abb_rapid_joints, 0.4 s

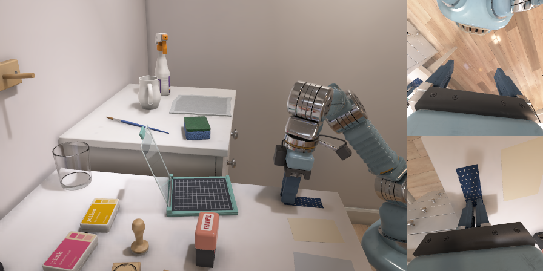R joints 19 31 50 61 -46 103 64, 559 -268 765, 5 -5 -100, 71 71 -1, 10. L joints -61 12 -10 71 -11 113 48, 310 32 905, 0 0 -100, 0 100 0, 94. Torso joints 193. Camera 1093 100 1179, -57 -72 -40, -79 61 2
T_ROB_R: MoveAbsJ [18.9,31.1,49.7,61.3,-46.3,102.8,64.0], vmax, fine, tool0;
T_ROB_R: g_MoveTo 10.3;
T_ROB_L: MoveAbsJ [-60.9,11.6,-9.9,70.6,-11.5,113.3,47.8], vmax, fine, tool0;
T_ROB_L: g_MoveTo 94.0;
Set_torso [193.0];

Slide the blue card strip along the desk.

T_ROB_R: MoveAbsJ [19.2,31.0,49.7,62.0,-46.1,102.2,64.2], vmax, fine, tool0;
